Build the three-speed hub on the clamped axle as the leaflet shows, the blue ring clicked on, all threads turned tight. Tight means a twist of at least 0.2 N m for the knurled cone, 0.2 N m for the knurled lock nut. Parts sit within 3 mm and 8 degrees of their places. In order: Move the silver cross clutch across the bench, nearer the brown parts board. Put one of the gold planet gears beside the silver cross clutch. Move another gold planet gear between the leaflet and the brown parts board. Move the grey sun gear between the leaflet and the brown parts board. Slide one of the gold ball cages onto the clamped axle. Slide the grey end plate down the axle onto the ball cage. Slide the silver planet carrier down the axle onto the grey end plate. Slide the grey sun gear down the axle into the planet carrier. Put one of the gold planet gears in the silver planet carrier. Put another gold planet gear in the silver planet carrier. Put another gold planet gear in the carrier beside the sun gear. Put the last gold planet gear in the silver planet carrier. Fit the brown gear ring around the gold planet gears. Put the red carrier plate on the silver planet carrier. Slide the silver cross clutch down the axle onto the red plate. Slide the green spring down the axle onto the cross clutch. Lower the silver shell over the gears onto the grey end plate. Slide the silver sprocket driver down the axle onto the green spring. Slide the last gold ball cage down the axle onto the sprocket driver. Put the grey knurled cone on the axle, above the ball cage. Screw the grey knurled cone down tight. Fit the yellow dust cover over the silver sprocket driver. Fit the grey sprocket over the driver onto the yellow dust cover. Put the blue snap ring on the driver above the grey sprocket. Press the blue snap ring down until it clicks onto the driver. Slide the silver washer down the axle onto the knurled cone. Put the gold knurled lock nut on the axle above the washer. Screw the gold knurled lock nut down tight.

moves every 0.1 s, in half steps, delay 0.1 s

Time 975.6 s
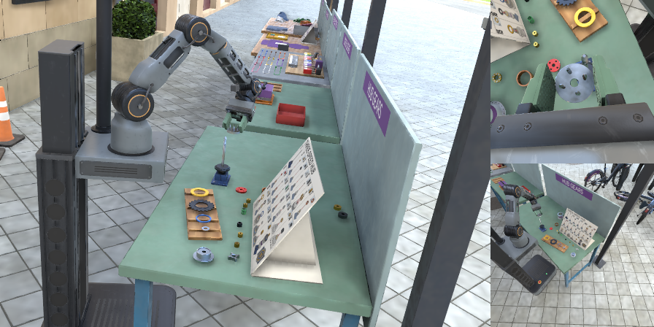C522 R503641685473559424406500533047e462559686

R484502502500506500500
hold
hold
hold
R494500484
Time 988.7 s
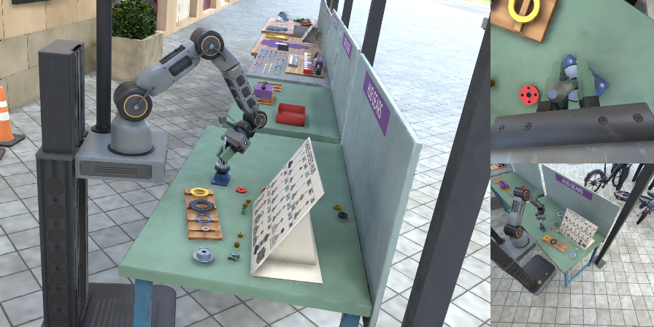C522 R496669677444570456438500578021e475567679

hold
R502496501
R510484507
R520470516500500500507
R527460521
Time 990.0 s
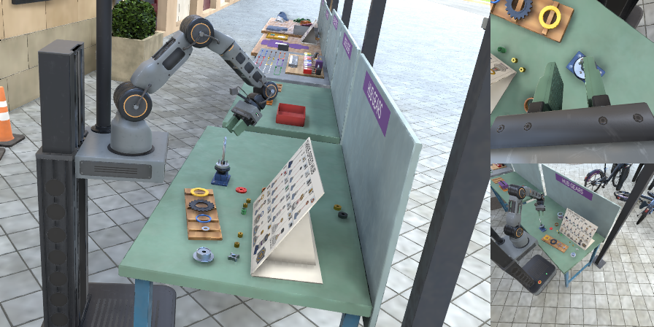C522 R504642674446570453434500575028e466557673

R511534387498482503500
R510540386498478503500
R512542385496474502500
R512544385496470502500
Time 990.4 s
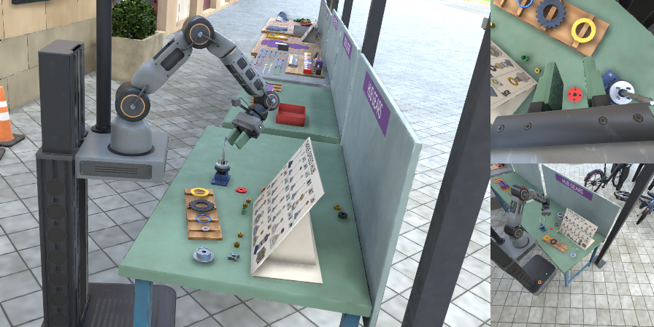C522 R506649650451568446425499566028e469558665

R511544387496468502500
R513544388496464502500
R514544386494462501500
R513544388494460501500
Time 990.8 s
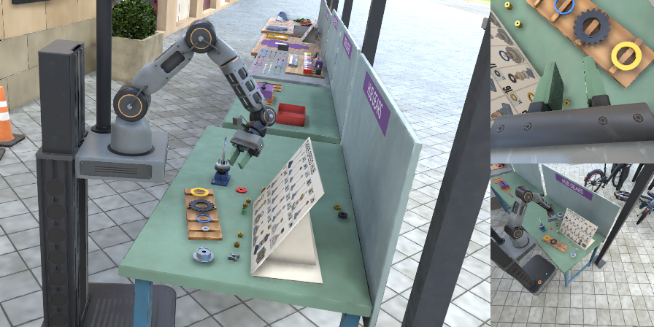C522 R509657627464566434412499547028e472560657

R515544389494460501500
R515544392494460501500
R516544395494458501500
R516546395493458500500
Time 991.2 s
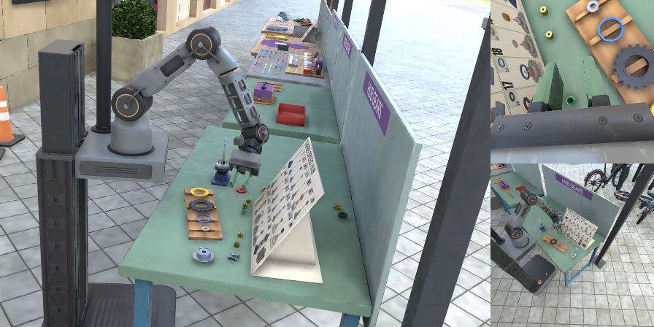C522 R513666604484563424402500521028e475564647

R515548396493458500500
R512550407494462501500
R511548423496468499500
R508542445498478499500
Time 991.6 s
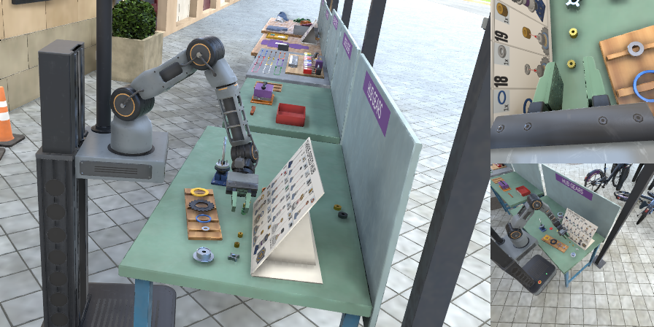C522 R515674585503560420400500496028e477569638

R505534467498488499500
R503520485
R501508496500498500500
hold
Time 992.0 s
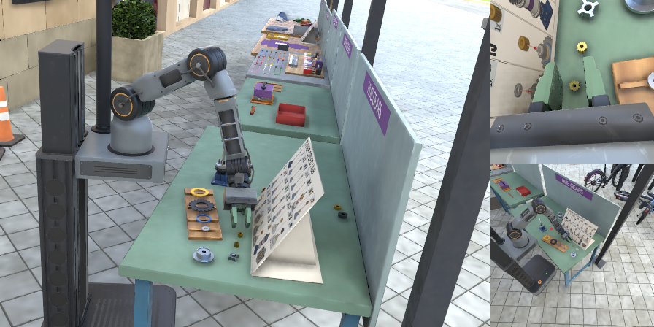C522 R517681577511558420401500486028e479574631

hold
R503512502
R505524503
R503528502
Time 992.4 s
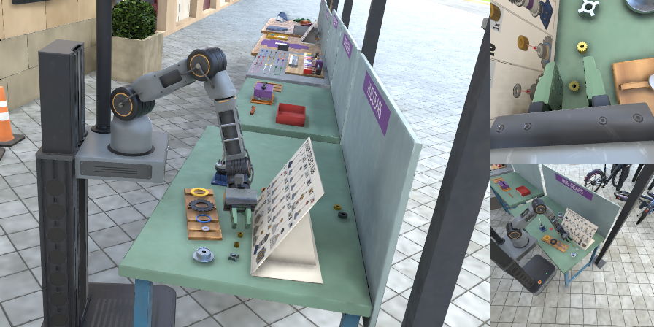C522 R517683577511559420401500486028e480576631

R502524501
hold
R502506501
hold
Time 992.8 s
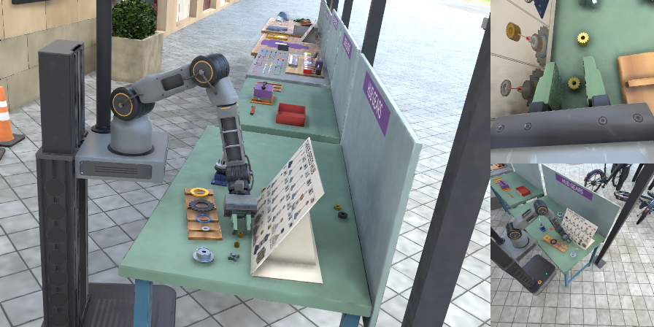C522 R517687578511559420401500486028e481579630

R500500500500498500495
hold
hold
hold
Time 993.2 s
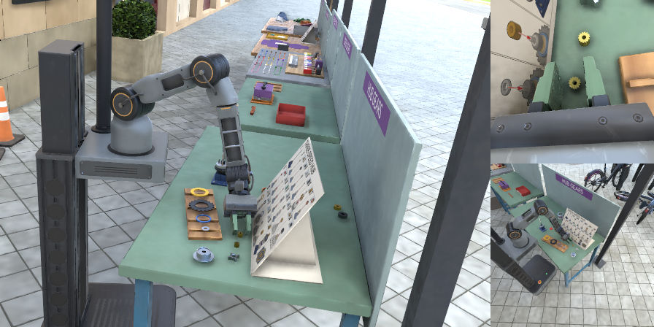C522 R517687578512559420401500485027e481579630

R500500500500500500495
hold
R500500500500500500495
hold
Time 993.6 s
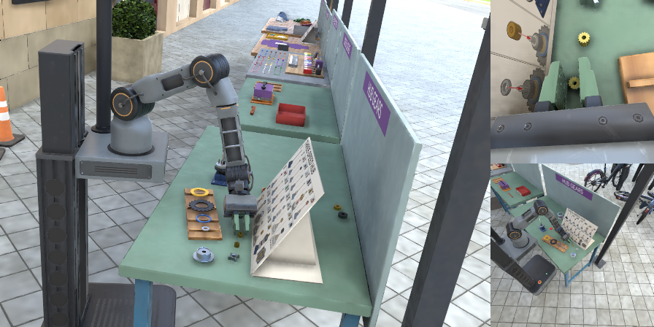C522 R517687578512559420401500485014e481579630

R500500500500500500496
hold
R500500500500500500496
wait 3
R500486507
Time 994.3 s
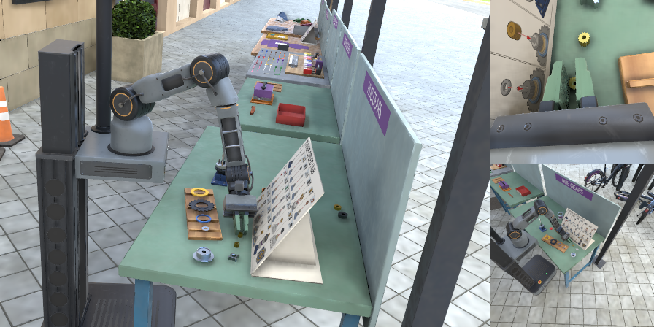C522 R517687578512559420401500485012e481579630

R501470520500502500500
R502460543
R505458564500504500500
R506462584500506500500
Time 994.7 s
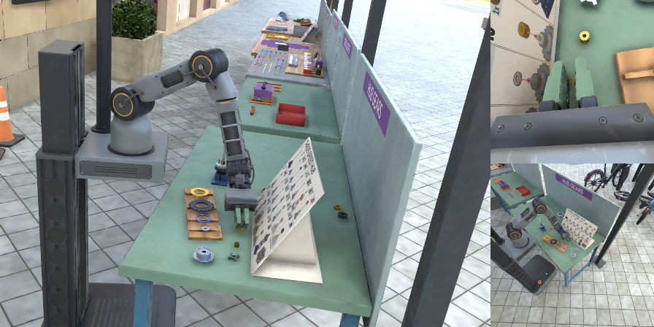C522 R518681584512559420401500486012e479573637

R507466597500506500500
R508472602500506500500
R507478604500506500500
R508482607500508500500
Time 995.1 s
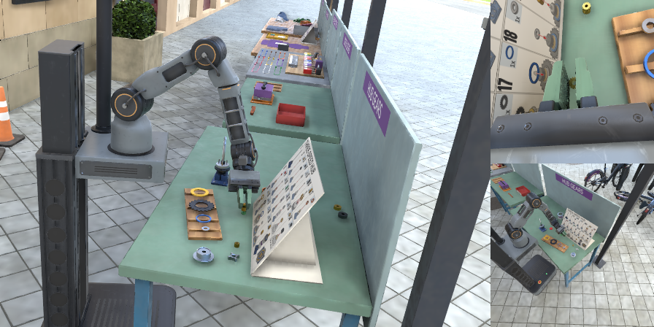C522 R519674604508559419401500490012e479567651

R506484608502508501500
R509484608502508501500
R509484608500508500500
R506486608500508500500
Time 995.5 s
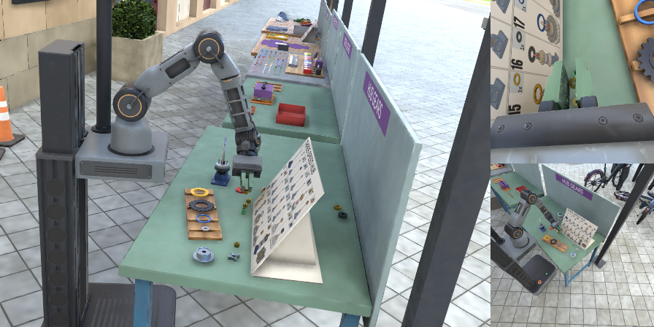C522 R520670626504559419400500495012e478566664

R504486609500508500500
R500486607500508500500
R499486608500508500500
R495486608500508500500
